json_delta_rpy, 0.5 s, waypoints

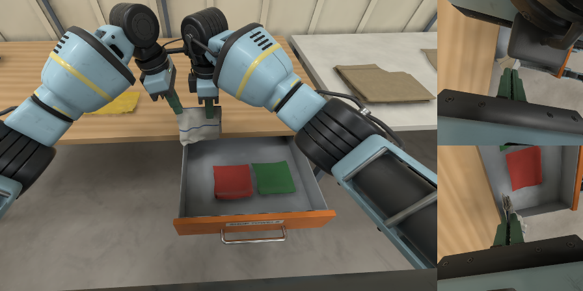R 603 0 958, -1 -1 -100, -100 0 1, 4. L 603 84 977, 0 -24 -97, -100 0 0, 2. Base. Head -3 50. Camera 183 -4 1324, 64 -3 -77, -5 -100 0

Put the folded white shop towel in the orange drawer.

{"right": {"position": {"x": 4.6, "y": -9.5, "z": -108.4}, "rotation": {"roll": 4.5, "pitch": -12.4, "yaw": 0.4}, "grip": 0.05}, "left": {"position": {"x": 1.0, "y": -7.7, "z": -108.0}, "rotation": {"roll": 5.2, "pitch": -11.7, "yaw": 0.2}, "grip": 0.01}, "base": {"forward": 0.1, "left": 0.0, "turn_left": 0.0}}
